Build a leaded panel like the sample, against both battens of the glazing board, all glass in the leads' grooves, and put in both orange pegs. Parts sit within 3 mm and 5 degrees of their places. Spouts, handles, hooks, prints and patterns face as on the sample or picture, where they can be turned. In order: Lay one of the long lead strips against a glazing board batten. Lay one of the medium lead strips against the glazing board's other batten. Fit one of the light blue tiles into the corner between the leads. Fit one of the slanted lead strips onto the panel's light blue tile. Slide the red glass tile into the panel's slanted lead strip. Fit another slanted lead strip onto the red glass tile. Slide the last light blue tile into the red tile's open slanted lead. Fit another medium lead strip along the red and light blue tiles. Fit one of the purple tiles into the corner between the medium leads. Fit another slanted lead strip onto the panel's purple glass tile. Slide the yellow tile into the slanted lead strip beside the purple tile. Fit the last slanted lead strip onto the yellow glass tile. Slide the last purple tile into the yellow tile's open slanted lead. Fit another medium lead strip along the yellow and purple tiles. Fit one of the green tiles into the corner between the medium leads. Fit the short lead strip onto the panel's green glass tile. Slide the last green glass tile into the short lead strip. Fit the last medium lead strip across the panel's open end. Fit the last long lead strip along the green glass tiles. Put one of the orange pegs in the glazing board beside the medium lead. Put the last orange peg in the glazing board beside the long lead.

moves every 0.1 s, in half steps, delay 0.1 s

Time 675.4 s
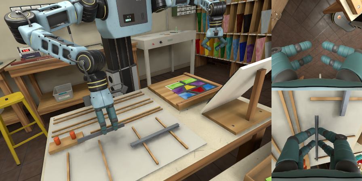C525 R466575347507598480540479411002t519491630i519509631m481509631r481491631e401492392 L605555470500600500406500535020t519518609i519482609m481482609r481518609e599477543

R652504543431496466500
R639502541439496467500
R620500535447496471500
R591500527460498477500
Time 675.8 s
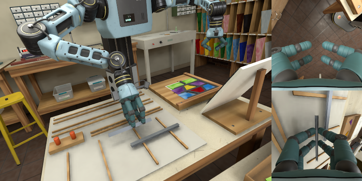C525 R490576352522582447535443425002t519491630i519509631m481509631r481491631e407502390 L605555470500600500406500535020t519518609i519482609m481482609r481518609e599477543

R563500519471500484500
R536500512482500490500
hold
hold
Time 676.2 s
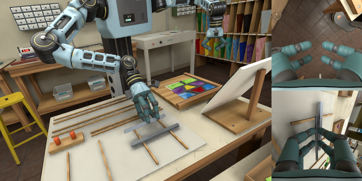C525 R503576355530568433528426438002t519491630i519509631m481509631r481491631e414511391 L605555470500600500406500535020t519518609i519482609m481482609r481518609e599477543

R500500502
hold
hold
R496510501
R496520501
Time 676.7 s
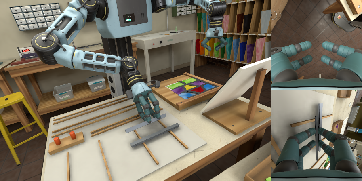C525 R503576355531567432528426439002t519491630i519509631m481509631r481491631e415512391 L605555470500600500406500535020t519518609i519482609m481482609r481518609e599477543

R494526501
R496524501
R498516502
hold
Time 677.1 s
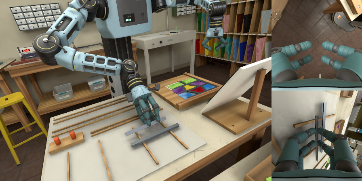C525 R503579355531567432528426439002t519491630i519509631m481509631r481491631e415514392 L605555470499600500406500535020t519518609i519482609m481482609r481518609e599477543

hold
hold
hold
Rt500506498i500489495m500488495r500512495
Rt500499500i500499500m500501500r500501500
